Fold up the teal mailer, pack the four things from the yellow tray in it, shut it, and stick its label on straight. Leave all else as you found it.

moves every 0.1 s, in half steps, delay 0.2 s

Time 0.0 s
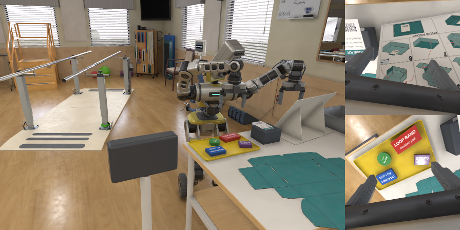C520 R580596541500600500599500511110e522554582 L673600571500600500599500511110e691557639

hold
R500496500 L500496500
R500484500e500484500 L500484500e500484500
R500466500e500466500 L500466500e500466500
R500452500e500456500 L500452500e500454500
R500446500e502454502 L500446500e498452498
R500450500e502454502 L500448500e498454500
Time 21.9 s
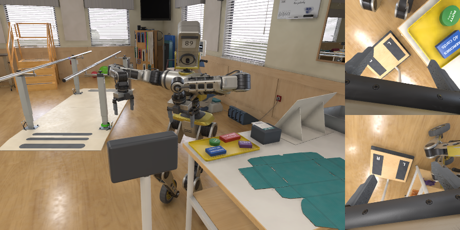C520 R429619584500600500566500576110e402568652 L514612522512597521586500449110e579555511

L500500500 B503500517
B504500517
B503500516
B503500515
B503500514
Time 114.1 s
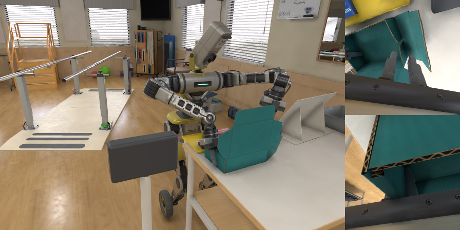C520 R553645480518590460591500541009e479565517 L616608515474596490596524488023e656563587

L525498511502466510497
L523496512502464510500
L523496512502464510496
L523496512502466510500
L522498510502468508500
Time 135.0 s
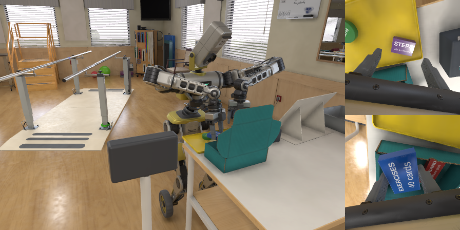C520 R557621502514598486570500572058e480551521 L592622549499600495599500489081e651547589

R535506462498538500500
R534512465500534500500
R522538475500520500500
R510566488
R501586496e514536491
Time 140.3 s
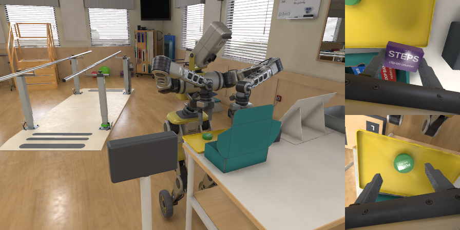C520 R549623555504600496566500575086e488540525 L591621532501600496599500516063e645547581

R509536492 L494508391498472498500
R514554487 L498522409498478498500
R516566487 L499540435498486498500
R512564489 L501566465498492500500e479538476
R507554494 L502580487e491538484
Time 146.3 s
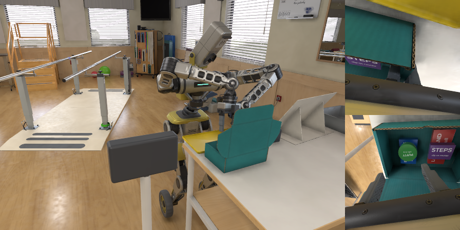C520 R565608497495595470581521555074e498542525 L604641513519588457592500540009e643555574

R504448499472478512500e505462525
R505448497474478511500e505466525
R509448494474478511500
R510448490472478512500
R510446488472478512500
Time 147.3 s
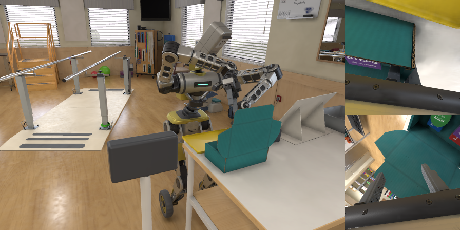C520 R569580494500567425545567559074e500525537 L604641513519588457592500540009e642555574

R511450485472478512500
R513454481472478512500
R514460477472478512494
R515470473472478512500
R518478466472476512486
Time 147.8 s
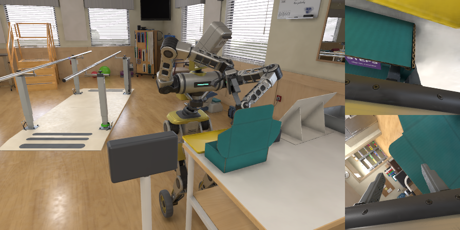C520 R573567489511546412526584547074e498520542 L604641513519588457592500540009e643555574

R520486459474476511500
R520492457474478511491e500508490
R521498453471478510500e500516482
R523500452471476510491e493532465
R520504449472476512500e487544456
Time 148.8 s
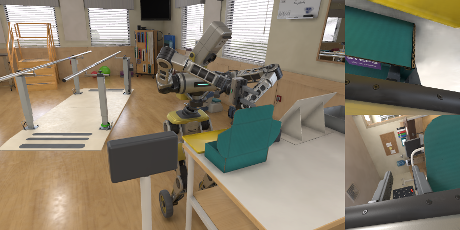C520 R582563468540509409496600508041e494531531 L604641513519588457592500540009e642555574

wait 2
R498508502
R499516504500502498500
R496518509
R493514518500500500504
R489506525
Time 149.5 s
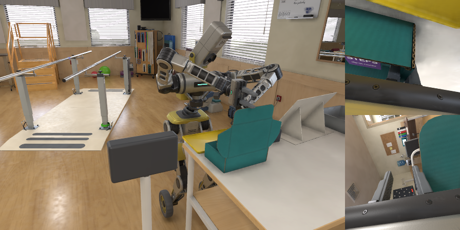C520 R582565469540508409497600508041e494532531 L604641513519588457592500540009e642555574

R486508529502500502504
R486510531
R484514532502500500503
R484516532e495492507
R486518531502500502511e498492509
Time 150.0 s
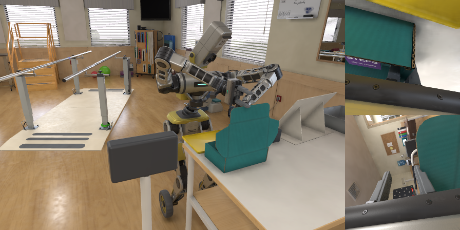C520 R579566477540508409497600507048e492531531 L604641513519588457592500540009e642555574

R484518534
R484526534504500501505
R484536534
R486548533
R487564527507500503500
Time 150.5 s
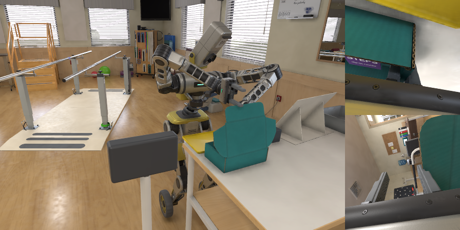C520 R575567486540507409498600506057e490528533 L604641513519588457592500540009e642555574

R493572518511500506500e518516486
R498554502520500508500e505504495
R503532493529500512500e491494504
R504524489536500515500e483492507
R504524487538500517500e486492509
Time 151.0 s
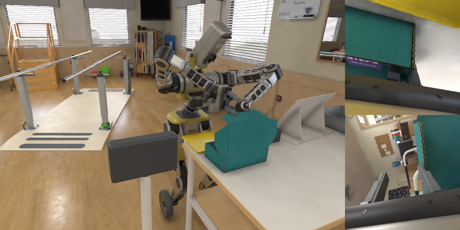C520 R572579491539517410493598516059e491530532 L604641513519588457592500540009e642555574

R505524487538500515500
R505522487536500515500
R505522487536500515500
R505524487536500517500
R506526489536500515500
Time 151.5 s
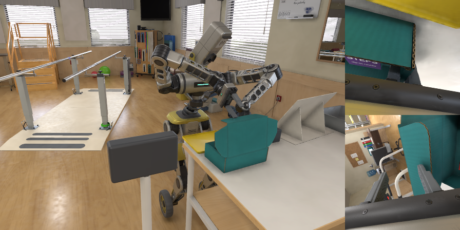C520 R574584488535550421480587546060e488529533 L604641513519588457592500540009e642555574

R504526489536500515500
R504528489536500515500
R502530491536500515500
R503532493536500515500
R503534493536500517489
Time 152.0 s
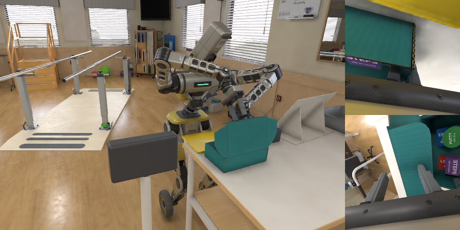C520 R575589485526577441470564571060e491531531 L604641513519588457592500540009e642555574

R501536494536500517500e537530482
R501538496536500515480e540532484
R501540496534500516500e542538485
R501544496531500514480e544542487
R504538489520500508500
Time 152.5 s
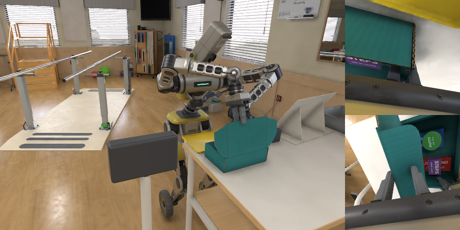C520 R575596484514594469463534586034e499539526 L604641513519588457592500540009e642555574

R507528482509500502492
R506518480
R505516485500500502497
hold
hold
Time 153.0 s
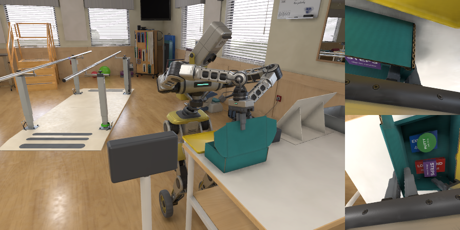C520 R577601482509598482461520590009e507546524 L604641513519588457592500540009e642555574

R501516496
R500514498498500500508 L500500500500500500518
R500512498
R500500498496502499515 L500494502500500500504
R499476504491502498500 L493466518
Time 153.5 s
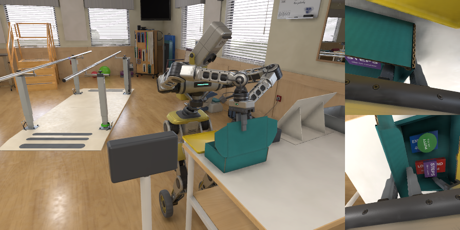C520 R577602481508598482460520590017e508547524 L604641513519588457592500540027e642555574

R496448509489500496517 L486436531
R490426512486500493500e469452517 L486418542e507444535
R479424508484500493509 L492416542497500496515e511442543
R456438495484500493500 L513422536486500493500e517454552
R440460484487500495500 L528434529476500491500e523468554
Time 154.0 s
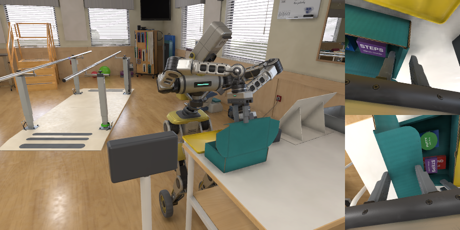C520 R575591483512596474462529588060e504541526 L601627520519588456592500540042e644548579

R456482486491500496500 L524462516482500491500
R485494495 L509486504
L502500500500500500500
hold
hold
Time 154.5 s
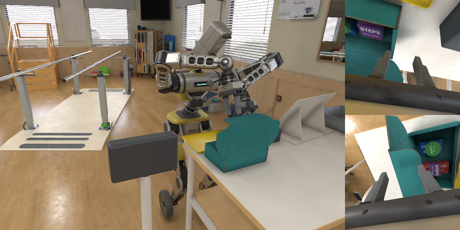C520 R566583481515593465463538585060e491535528 L605616525524581446592500540045e648540589

R487500498494496499504 L505496497502510487505
R476502495485492497507 L511492494501520475509
R469500496481490496500 L513486493500526469500
R471500498481488496504 L515486495502526469504
R473500497483488497500 L515486495502524469500
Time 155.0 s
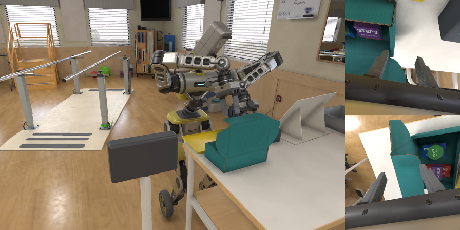C520 R563583480518590460460544581067e487535529 L607615525527578444594489531054e647539589

R471502496483490497503 L513488495500524469504
R471500496483490495500 L513488493500524469500e500500502
R471500496481488496504 L515486495500524471504e507506505
R471500496481488498500 L515488495502524471500e509506506
R471500498483490497503 L513486493502524469504e515510505
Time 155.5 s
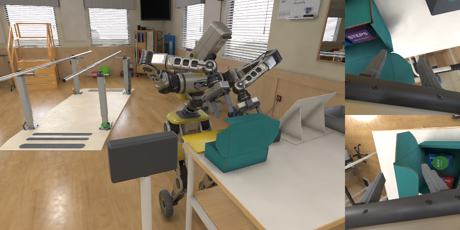C520 R555583479526581448455558568078e474535531 L611611523535570438592462509066e645537590

R471500496483490495500 L513488495502524469500
R473500495483490495504 L515486495500526471505e515512511
R471502496483490497500 L513486493500526471500e523522512
R471502498483490497503 L515488493500524469504e522522510
R471500498481488496500 L515488495500524469500e521522512
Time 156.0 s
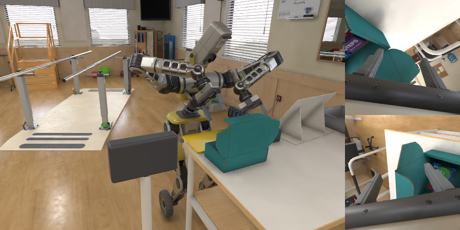C520 R547583478534570438451570552085e461538533 L614607522537561430578439488075e648539592

R471500496481488496504 L513488495500524469504e522520516
R473500495483490495500e458522517 L513488495500524471500e524524520
R474502495483490497504 L515488493502524471504e523522522
R478502494481490498500 L513486493502524469500e525524522
R480502494481490496503e465540509 L511488494500526469504e523524524
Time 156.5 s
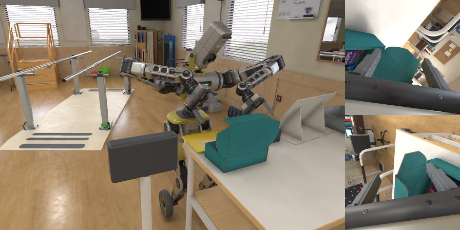C520 R540584477543558431449579535096e449545537 L618604520536551422554420472087e654545596

R484502491483488495500e467540509 L513488493500526471500e522526530
R487504486483490497500 L513488491500524471504e520522529
R497506474485492497500 L510488490500524469500e517518525
R505510462487492496500 L510490490502524469505e517520525
R520514455491494498500 L512492489502524469500e518524527
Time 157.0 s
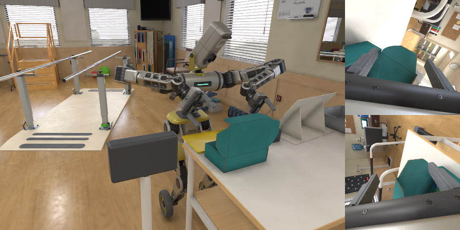C520 R535584475552545427449585516099e440553540 L621601518530543415522410463095e660551603

R531514453494496499500 L513490483500524471500e515526525
R537512452494496499500 L518482460501522473500
R537512452 L523474434501520475500
R537512452496498499500 L521472410500518480500
R538512454493498497500 L518476396500518482500
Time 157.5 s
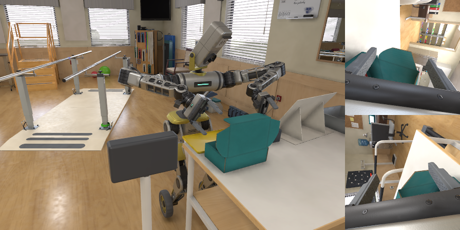C520 R542588462556538427450586507099e446555534 L625597511522537410489409460099e664556608

R538512454493496497500 L517478391500516482500e470478443
R536512456496496499500 L512478398500514482500e466478442
R534506479 L494486432500510490500e470484453
R531502504498500500500 L477498468
R521500522 L469500498
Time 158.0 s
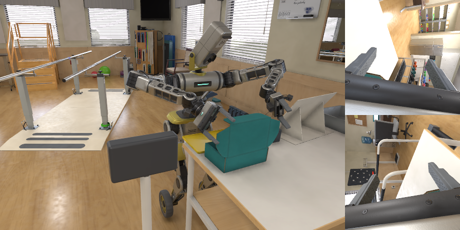C520 R552591450559535427451587502099e457557526 L630591485515534407468413463099e658551597

R512500530 L468500513
R501500536 L470502524
R503502546 L463502530
R511502553 L453502528
R521500555 L446502523
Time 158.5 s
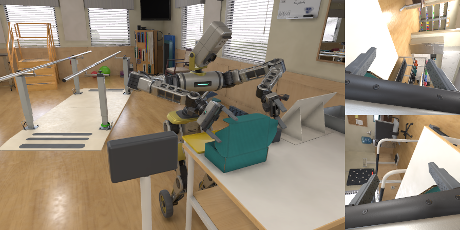C520 R555591457557534426450587501100e459558525 L623591487515534407467413463100e655550593

R527504552 L446504515
R530506545504500499495 L447506511502498502495
R529512533511500506500 L456514503513498504500
R523520522521500514488 L467520498526500505488e467468480
R515524513527500521500e539446502 L482524500534500505500
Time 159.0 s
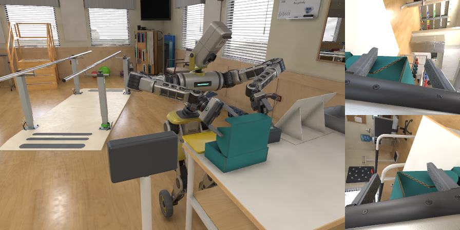C520 R560592469558536427450586503094e458559525 L610592491514536408467414461095e653549590

R511522512529500523485 L484522501536500507485
R504526509529500521500 L488526502536500509500
R500526512526500517488 L489524508530502508488
R491536526519498513500 L489534525520502506500
R480554535509498506490 L489552539511500502490
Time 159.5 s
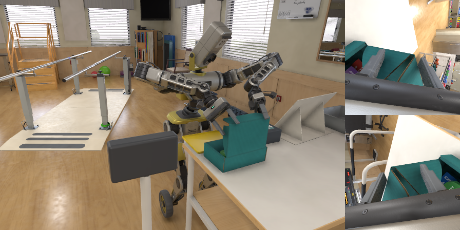C520 R562596472549561437436574521061e467547525 L607597492512562422471427438061e645541586

R475564540505500503490 L489560545504500499490
R475562536498500500487 L490558541498500498487
R477554535491500494500 L488550539489500498500
R480548533485500487485 L489552539481500498492
R483550528483500485500 L490550533475500499500e516546487
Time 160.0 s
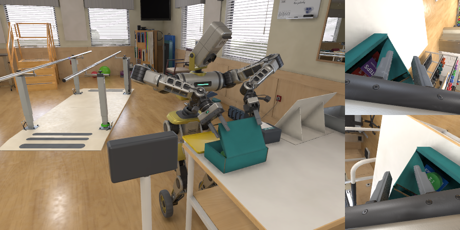C520 R557607482547564440433571523039e463550526 L604607502512564425471429435037e647543587

R486544523480500484500 L491544526475500499500
R493528516 L493528516484502499500
L497512507
R500500502500498498500 L498502502
hold
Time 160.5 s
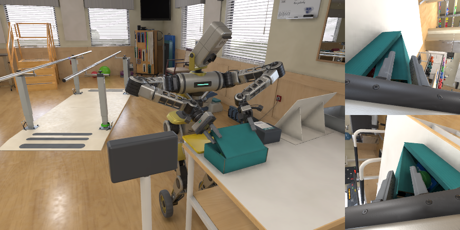C520 R553617487553550432442580514031e456564525 L602617509513550414470420449030e651553584

hold
R502500500
L498502498500500500517
L495510497
L493520493500500500519
L494524493
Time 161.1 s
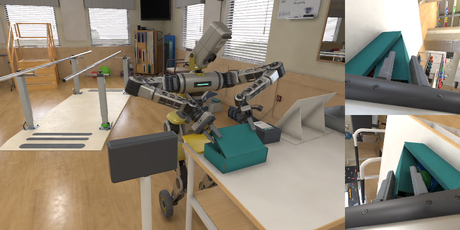C520 R553617488554550432442580513031e456564525 L602617509513550414470420449034e651553584

R494498499498500500518 L497520495
R458492496 L500514498
R425488493502502500519e426496548
R434490497512510500500
R468492504520520500507
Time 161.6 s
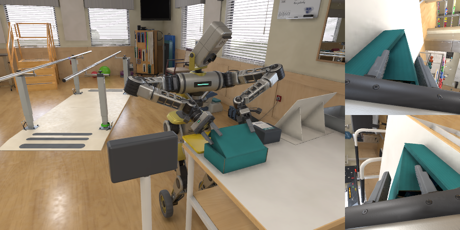C520 R550616487554550432442580512050e452565527 L601621508513549414469419449052e650556581

R489494508527524501500
R494492509529526500507
R496490511529526500500
R499490515527524501507
R499490515527524501500
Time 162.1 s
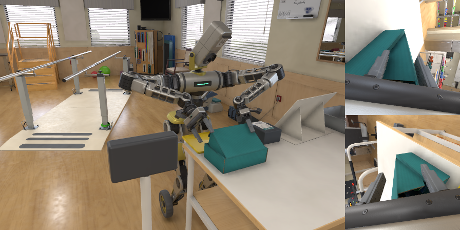C520 R540614489543562434446576536072e448559531 L601621508513549414469420449052e649556581

R499492515529526500507
R502494512529526500500e531470494
R507494513527524503505
R518494521525520503500
R535496530523516503500
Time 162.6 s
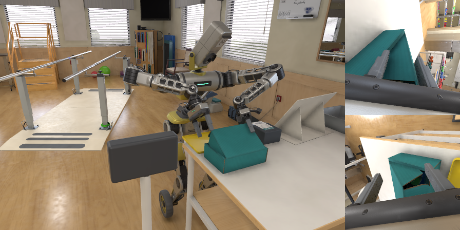C520 R540611493528578444458563565086e454552529 L601621508513549414469420449052e649556581

R560502535519510504500
R583510538515504505500
R593516538513500505500e606484479
R587522536511498504497e599492486
R555530521
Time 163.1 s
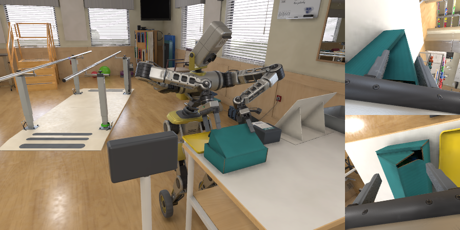C520 R552611501519588457465547581091e471546525 L601621508513549414469420449052e649556581

R524536505502500500479
R506522491
R507504482500500500478
R508496478
R507496482
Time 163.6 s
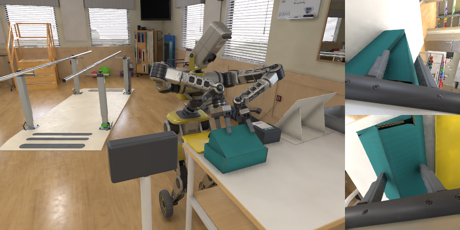C520 R565617505517591461464543583067e486547522 L601621508513549414469420449052e649556581

R504504489
R500514498500500500497
R497520505
R497524505500500500497
R497526505
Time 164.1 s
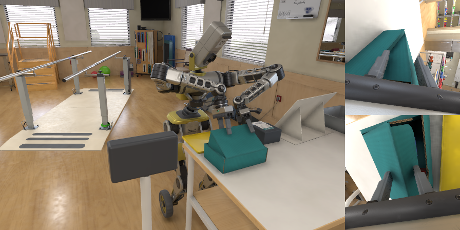C520 R566617503517590461464543583043e487548521 L601621508513549414469419449052e649556581

R497528505
L500510498
R498514500
hold
hold
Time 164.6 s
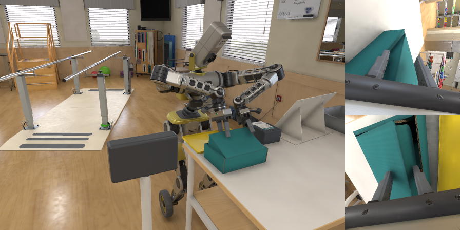C520 R565621504517590460464544583041e487550521 L601621508513549414469420449052e649556581

hold
R498510502502498502510 L500500500502500502496
R495512507502498502519 L507492505502500502506
R494514509 L532480526500500502500e540506549
R492514512502502500509 L559478551500498502494e566520585
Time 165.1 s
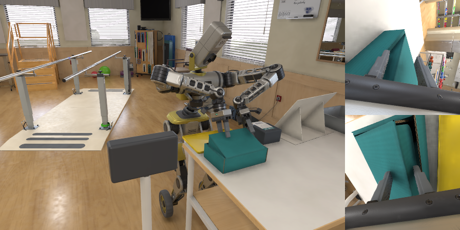C520 R565622504517590460464543583052e487550521 L601621508513550414469420449047e649556581

R495522513 L557482548502494508500e555520581
R495530515 L537492531503490514487
R496534511 L525498523504488518500
R495530507e508506498 L527498523506488519494
R497526505e508506498 L528498525506488519500
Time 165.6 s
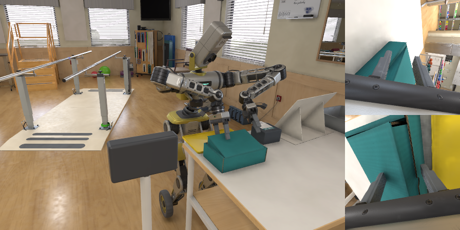C520 R564627507518590461464543583070e487552520 L611616517513552415476419447044e661559597

R498522502 L526498525504488518493
R500520502 L525500523504486518500
R500518502500500502500 L527500523506486517493
L527498523506488517500
R500508500502498502497 L525500522506490517500
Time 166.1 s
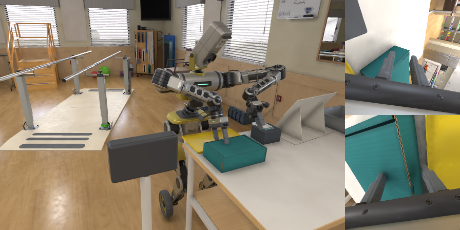C520 R563633508518590461464543583070e489554519 L618616524514557419496419442031e665561609

R498488500 L515502513502492512500
R498466498502500500494
R497448495500498498500 L500500500500500500500
R492446489498494500493
R483448479498484500500
